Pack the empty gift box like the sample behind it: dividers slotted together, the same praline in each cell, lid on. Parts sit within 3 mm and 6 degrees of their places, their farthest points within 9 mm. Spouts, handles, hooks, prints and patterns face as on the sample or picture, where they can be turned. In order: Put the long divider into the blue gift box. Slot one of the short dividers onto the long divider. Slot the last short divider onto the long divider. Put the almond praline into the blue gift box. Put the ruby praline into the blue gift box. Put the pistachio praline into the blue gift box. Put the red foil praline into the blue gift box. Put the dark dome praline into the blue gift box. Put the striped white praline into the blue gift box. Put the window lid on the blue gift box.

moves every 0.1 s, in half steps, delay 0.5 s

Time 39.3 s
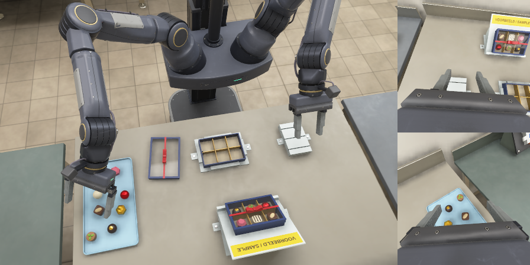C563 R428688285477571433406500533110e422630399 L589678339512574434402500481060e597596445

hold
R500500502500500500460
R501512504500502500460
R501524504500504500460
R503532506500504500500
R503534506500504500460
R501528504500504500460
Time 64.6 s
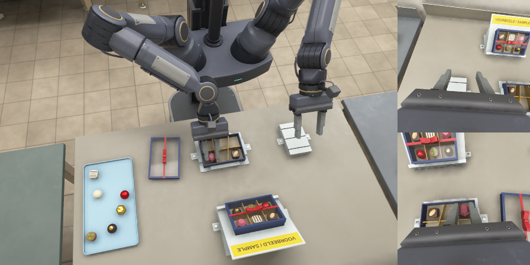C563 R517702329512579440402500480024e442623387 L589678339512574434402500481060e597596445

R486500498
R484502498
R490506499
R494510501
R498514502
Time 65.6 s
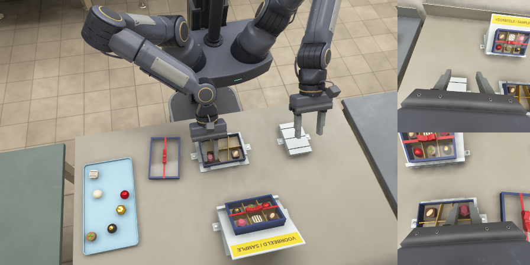C563 R515704329512579440402500480024e442623387 L589678339512574434402500481060e597596445

hold
R498500502
hold
hold
R500496502
R500492502e496504499
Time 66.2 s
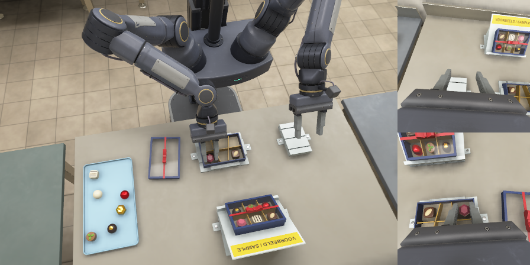C563 R516705329512579440402500480027e442624386 L589678339512574434402499481060e597596445

R502488502
R502486502
R502476502
R496466499498500500509
R472464484498506500500
R447468465498512500500
R429478449496518501500
R416490443494520499500e476504515
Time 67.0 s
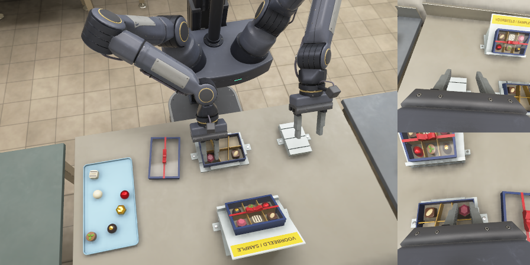C563 R516704329512579440402500480027e442624387 L589678339512574434402500481060e597596445

R411494439494522499500e473510510
R409496437496522501500
R411496437496522501500
R411496439494522501500
R412496441494522501500
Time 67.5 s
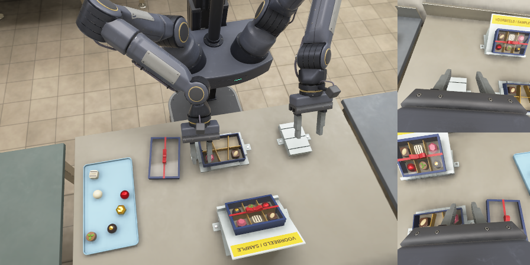C563 R505696322507578438401499489036e438619393 L589678339512574434402499481060e597596445

R411498439494522501500e487524490
R411498439494522501500e488528483
R411498439494522501500e491528481
R411498439494522503500e495530478
R412500441496522503500
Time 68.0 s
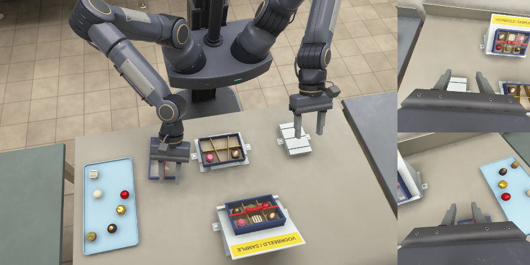C563 R478695303492575434401499511036e432623395 L589678339512574434402500481060e596596444

R414500441494522501500
R416500443494522501500
R418500442494522503500
R420502446494520503500
R442506461496514503500
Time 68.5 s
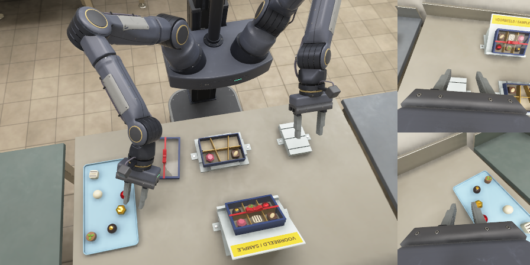C563 R455695288479572434405499530036e430629391 L589678339512574434402500481060e597596445

R462510475498510500500
R482514488498506500500
R491516495
R498510500
hold
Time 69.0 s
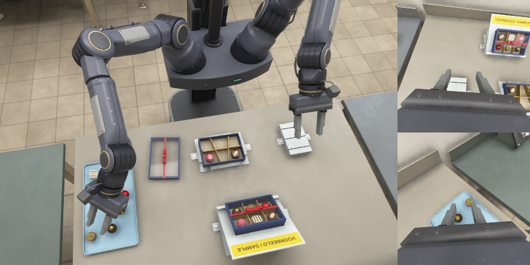C563 R431696272465569437413500549036e431639383 L589678339512574434402500481060e597596445

hold
hold
hold
hold
hold
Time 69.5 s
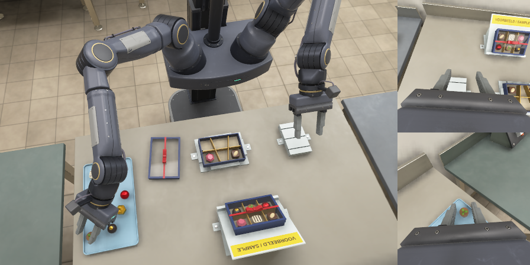C563 R425701268461568438415500553036e432644379 L589678339512574434402500481060e597596445

R502496502
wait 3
R502500502
R502504502
R502508502
R502510502
R500510502
R500508502
R500508502
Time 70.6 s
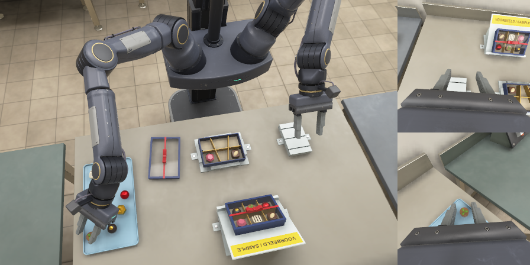C563 R426701268461568438415500553036e432644379 L589678339512574434402500481060e597596445

R502508502
R502508502
R502508502500500500497
R500506502
hold
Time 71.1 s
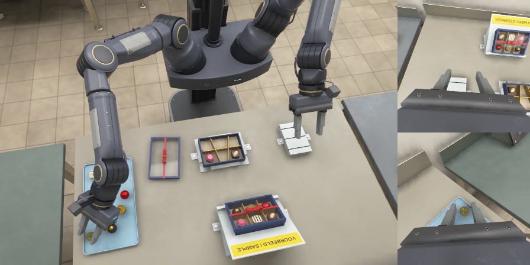C563 R426704267461568438415500553036e432645379 L589678339512574434402500481060e597596445

hold
R503498504
R503498504500500500497
hold
R500496502498500500497
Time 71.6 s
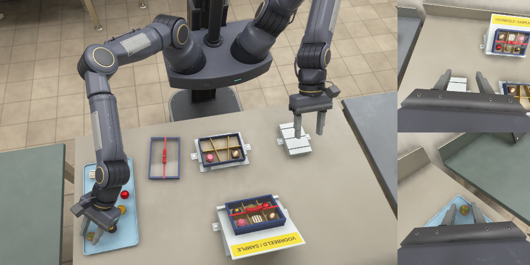C563 R426707267461568438415500553036e432647378 L589678339512574434402500481060e597596445

hold
R500498502500500500497
hold
R502498502500500500497
R502492502
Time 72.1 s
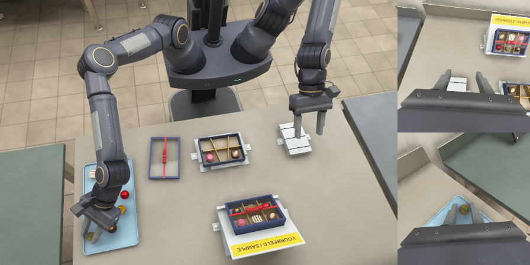C563 R426707267461568438415500553030e432647378 L589678339512574434402500481060e597596445

R502476502
R505458505
R510442511500498500500
R525442521500494500500
R550458542500490500500e490460530
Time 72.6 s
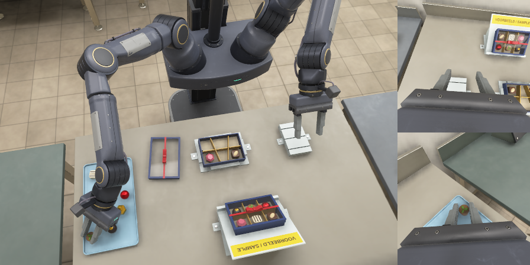C563 R426707267461568438415500553025e432647378 L589678339512574434402500481060e597596445

R572476559500484500500e487456536
R581488566500482500500e491454538
R586494569500482500500e497456535
R586496569500480500500e500462530
R586498569500480500500
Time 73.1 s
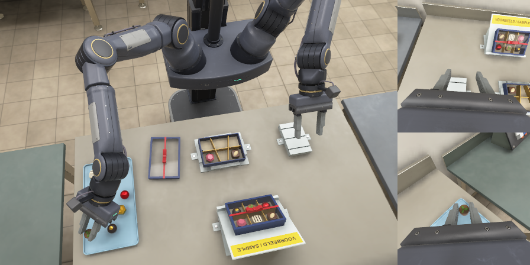C563 R428696269463568437414500551025e432641381 L589678339512574434402500481060e597596445

R586498569500482500500
R588498569500480500500
R586496569500480500500
R586498569502482500500e508480515
R586498569502482500500e509486509
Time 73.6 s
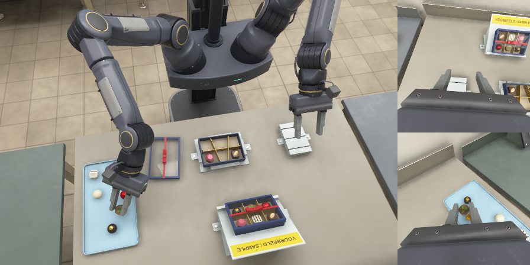C563 R450693286473568432407500536025e430628392 L589678339512574434402500481060e597596445

R584500568500480500500
R588500569500480500500
R586500567500482500500
R584500568500482500500
R584502570502480498500e517498488
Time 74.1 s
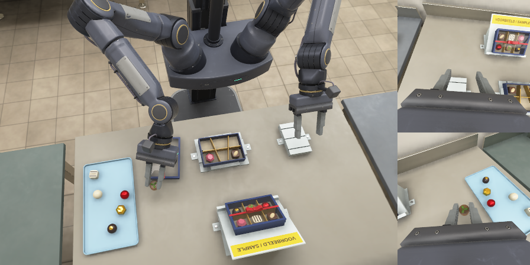C563 R474692304486568428402500519025e433620398 L589678339512574434402500481060e597596445

R584502570502480498500e520502481
R584502568500482500500e527504474
R581502566500482500500e533506471
R570506557500484500500
R550510542500488500500
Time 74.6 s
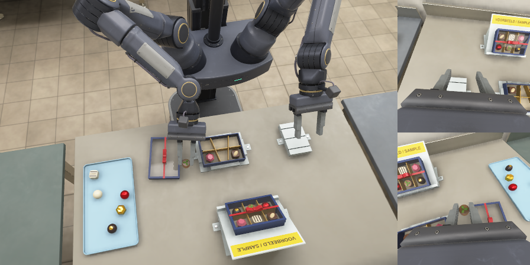C563 R498693322499568426400499501025e438616398 L589678339512574434402500481060e597596445

R530514526500492500500
R516518516
R507516509
hold
R500500502
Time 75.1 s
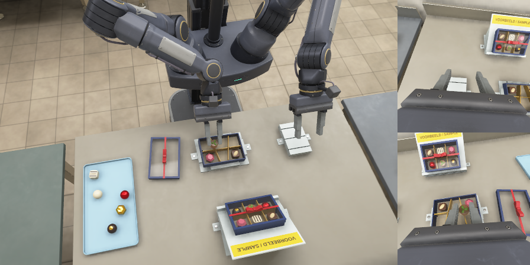C563 R520694339512568427401500484025e445617392 L589678339512574434402500481060e597596444

hold
hold
hold
hold
hold
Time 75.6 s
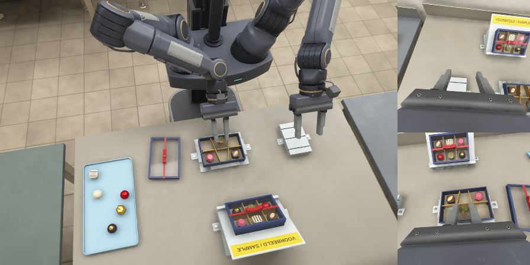C563 R525698343514568428402500481025e448619387 L589678339512574434402499481060e597596445

R498500500
hold
R498500502
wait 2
R496490501
R490482497
R477482493
R462486487
R451492482
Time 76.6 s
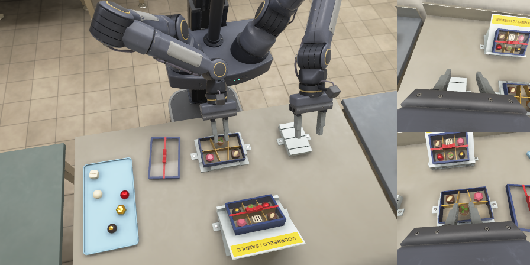C563 R524698343514568428402500481025e448619387 L589678339512574434402499481060e597596445

R445496479e461490541
R441498478e461492541
R441500478
R451504482
R462508485
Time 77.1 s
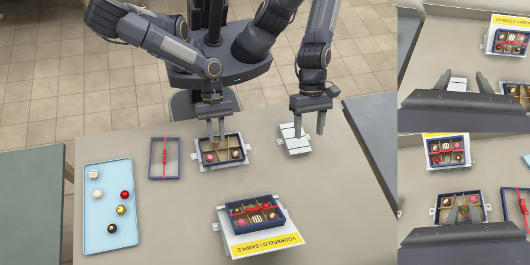C563 R519695341514568428402500481025e444616393 L589678339512574434402499481060e597596445

R477514491
R487520496
R496524501
R500522502
R503516504
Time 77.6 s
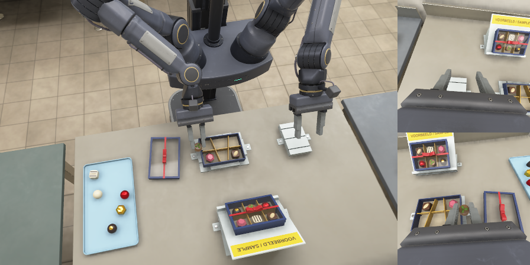C563 R504695335514568428402500481025e435613404 L589678339512574434402499481060e597596445

R504510503
R506504503
hold
R502498502
R503498504
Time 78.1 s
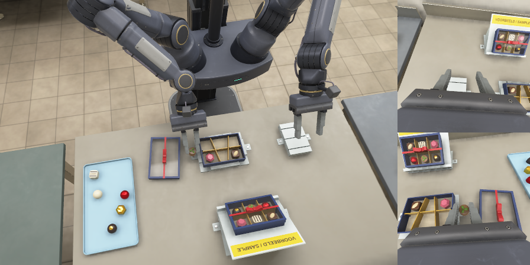C563 R500701333514568428402500481025e433617402 L589678339512574434402500481060e597596444

R504498503
hold
R502498502
hold
hold
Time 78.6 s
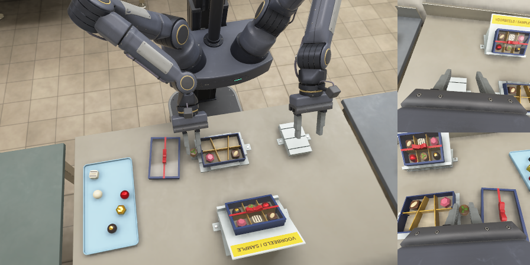C563 R501702334514568428402500481025e433618400 L589678339512574434402500481060e597596445

hold
hold
hold
R502498502
hold
R502498502
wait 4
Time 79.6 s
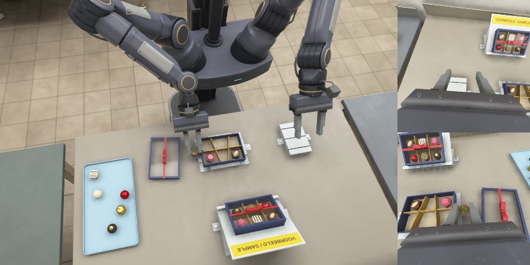C563 R502702334514568428402500481025e433618399 L589678339512574434402500481060e597596445

R498496502
R496490503
R497480504500498500500
R503474506
R515476508
R530482514e513500488
R547490522
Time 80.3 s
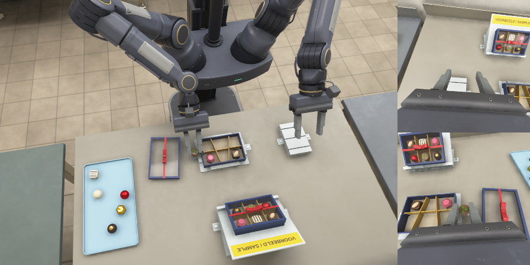C563 R502701334514568428402500481025e433618400 L589678339512574434402500481060e597596445

R560498528
R564502530
R562502526
R549502522
R537504517
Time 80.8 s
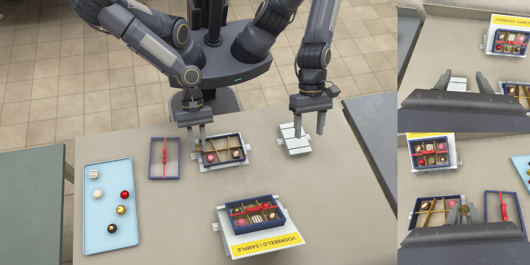C563 R506697336515568428402500480025e435615402 L589678339512574434402500481060e597596444

R522504511
R511502507
R504498503
hold
hold
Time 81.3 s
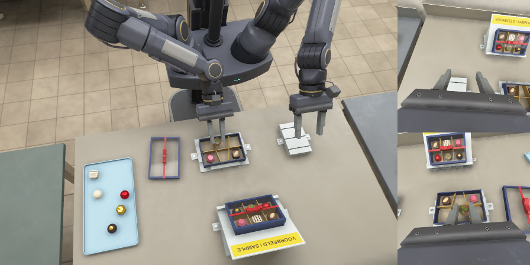C563 R522697342515568428402500480025e445618390 L589678339512574434402500481060e596596444

hold
R500508502
R500516502500502500500
R502520502
R500518502e502520482
R498514502
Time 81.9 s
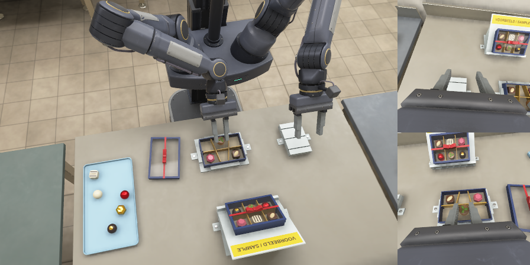C563 R525698343515568428402500480025e448619387 L589678339512574434402499481060e596596445

R500512502
R500510502
R500508502
R498506502
R500504502500500500503
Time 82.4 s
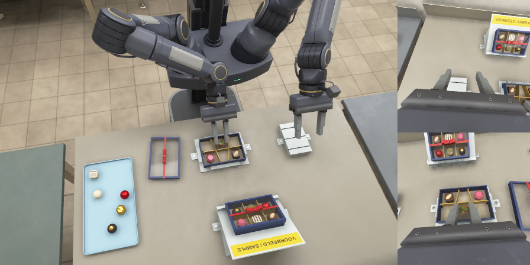C563 R525702343514568428402500481025e449622384 L589678339512574434402499481060e597596444

hold
hold
hold
hold
hold
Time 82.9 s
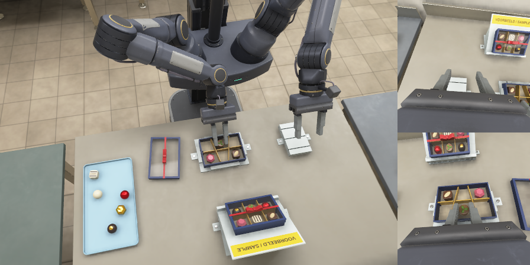C563 R525705343514568428402500481025e449625382 L589678339512574434402499481060e597596445

hold
R498494502
R498488500
R500476500
R496464499500502500508
R472460486498510500500
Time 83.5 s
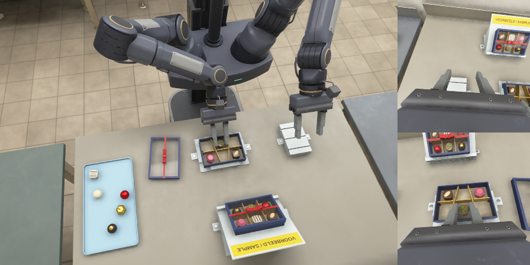C563 R525705343514568428402500481028e450625381 L589678339512574434402499481060e597596445

R443464469498518500500
R420476456498526500500e466484535
R404488446496532501500e467494527
R400496443496534501500e472498520
R397496441496536501500e478500517
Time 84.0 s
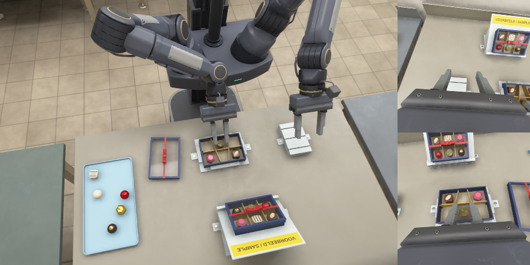C563 R524700342513568428402500482028e449621385 L589678339512574434402499481060e597596445

R400496443496536501500e481504511
R400498445496536501500e483508506
R398498445496534501500e486510500
R400498445496534503500e487514494
R402500446496534503500e490520487
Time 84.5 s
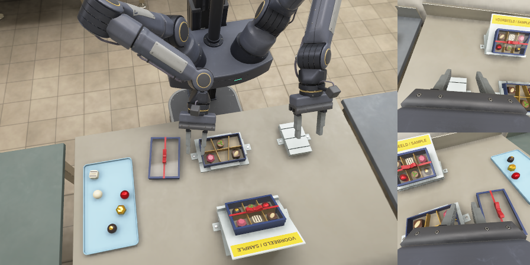C563 R500695329493566425400500509036e441617394 L589678339512574434402499481060e596596444

R402502446496534503500e490524483
R402502446496534501500
R407504450496532501500
R431508463498524502500
R454512476498518502500
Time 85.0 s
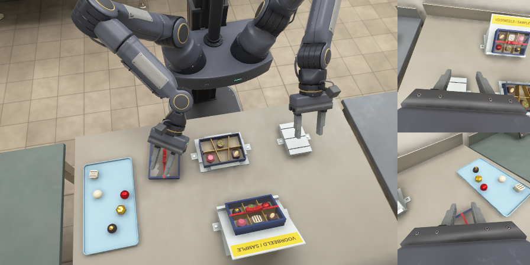C563 R472695313468564430409500541036e436619396 L589678339512574434402500481060e597596444

R476516487
R489516495498504500500
R498510500
hold
hold
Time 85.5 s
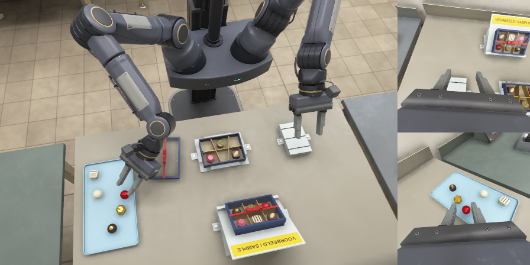C563 R447698300448562441425500566036e434627390 L589678339512574434402500481060e597596445

hold
hold
hold
hold
hold
hold
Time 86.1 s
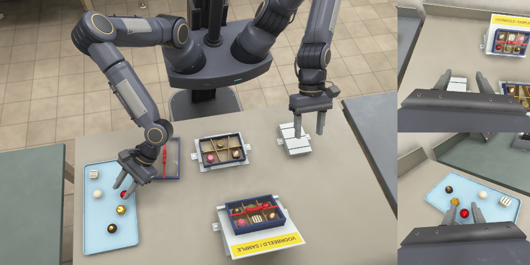C563 R446701299447561442426500567036e434628388 L589678339512574434402500481060e597596445

R503500504
R503504504
R500508502
R500510502
R500510502
R502508502
R502508502
R500508502
R500510502
R500510502500500500497
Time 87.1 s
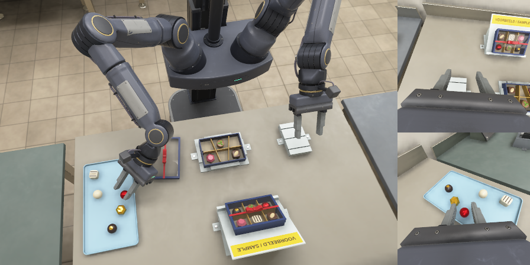C563 R446703299447561442426500567036e434629388 L589678339512574434402500481060e597596445

R500506502
R500502502
R500500502500500500497
hold
R500496502500500500497
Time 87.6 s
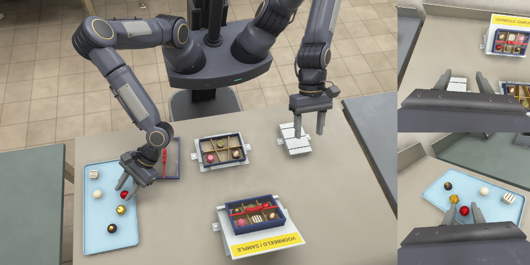C563 R446705299447561441426500567036e434631386 L589678339512574434402500481060e597596445

hold
R500496502500500500497
R500498502
R500498502500500500497
hold
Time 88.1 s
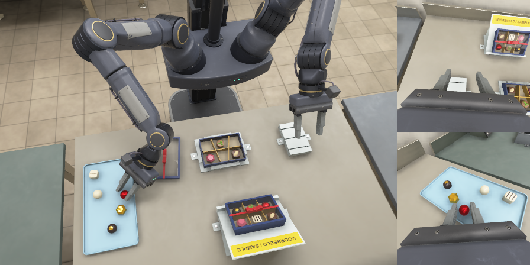C563 R446707299447562442426500567031e434632386 L589678339512574434402500481060e597596445

hold
R502482502500500500497
R503464504
R507446505
R515438510500496500500e501472522
R541448523498486500500e501472524
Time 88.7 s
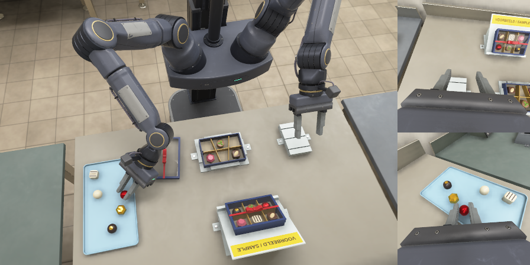C563 R446707299447562442426500567023e434631386 L589678339512574434402500481060e597596445

R567466537500480500500e505470524
R587480547500474500500e511474519
R596490552500472500500
R596496554500470500500
R596496552500470500500
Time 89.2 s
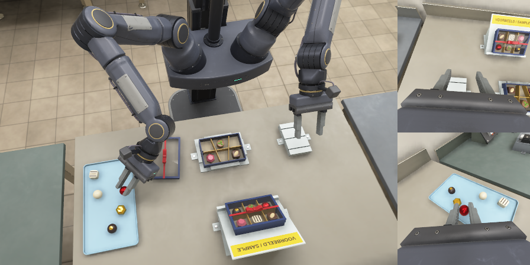C563 R449695300449562440424500565022e434626390 L589678339512574434402500481060e596596445

R596498552500472500500
R596498552500472500500e515498492
R596498554500472500500e515500488
R598500554500470500500e520500485
R600500555500470500500e526502480
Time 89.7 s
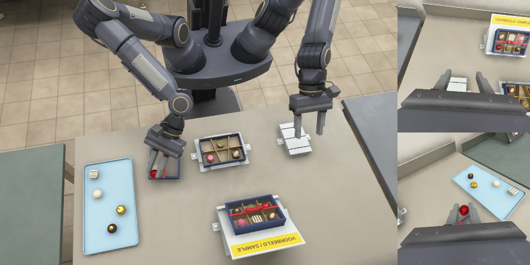C563 R473692313466562429410500543022e437619395 L589678339512574434402500481060e596596445

R596502554500470500500e529504476
R598502554500470500500e533506471
R598502554502470500500e537510471
R592502552502472500500e540512470
R587504551500474500500
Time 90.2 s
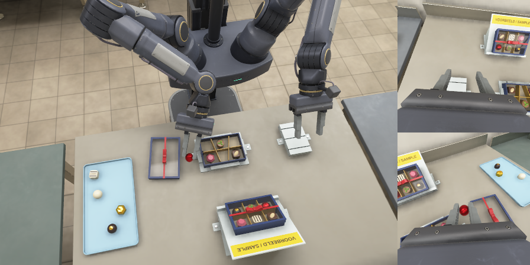C563 R500692327486561422401500517022e442617393 L589678339512574434402500481060e597596445

R568510539500478498500
R544514526500486498500
R522516515500492500500
R511518509
hold
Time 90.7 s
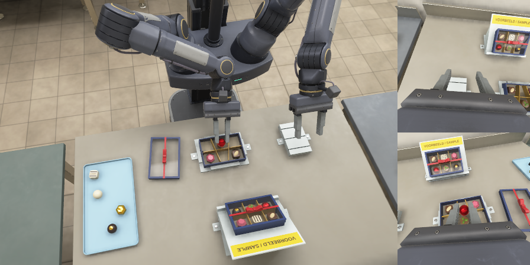C563 R527692340508562422401499490022e452619385 L589678339512574434402499481060e597596445

R500502502
hold
hold
R500498502
hold
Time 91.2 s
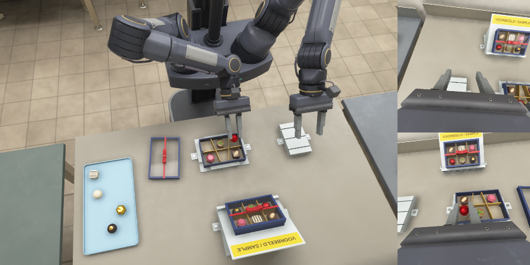C563 R536697345515562423402500480022e459622380 L589678339512574434402499481060e596596444

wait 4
R498500500
hold
hold
hold
R500508502
R503516504
R503520504
R498518502
R492510499
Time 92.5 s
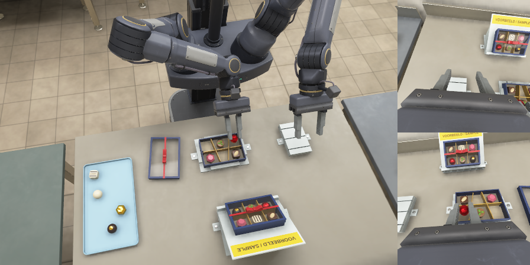C563 R536697345515562423402500480022e459623379 L589678339512574434402499481060e597596444

R486502498
R482500498
R484498500
R490498499
hold
